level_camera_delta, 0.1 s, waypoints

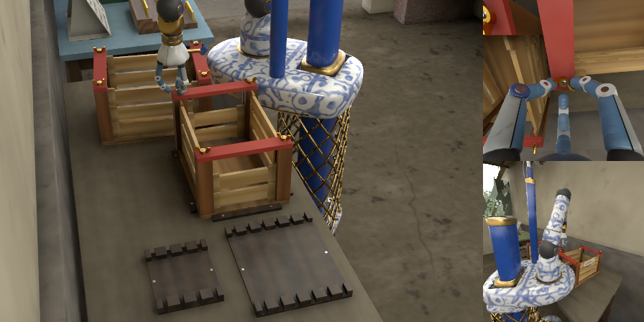R -196 945 1647, 0 100 0, -34 0 -94, 25, tips 0 -20 147, 19 10 147, -17 10 146. Base. Camera 1953, 0 59 80, 100 0 0

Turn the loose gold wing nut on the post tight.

R500499503500537500501t500499500i499500500m500500500 B500500500
